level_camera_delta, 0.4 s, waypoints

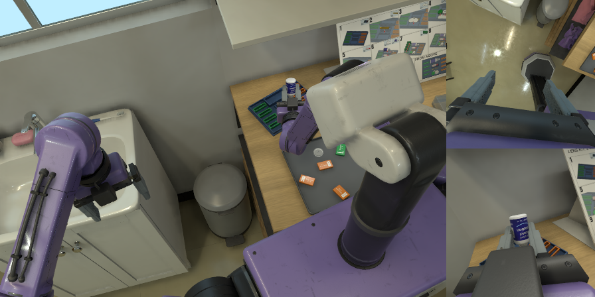R 98 900 834, 6 3 100, 100 0 -6, 31. L -295 623 321, 0 100 0, 92 0 40, 94. Base. Camera 1827, -12 82 56, 99 14 0

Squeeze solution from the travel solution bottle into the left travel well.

R500500500500500500470 L500500500 B500500500
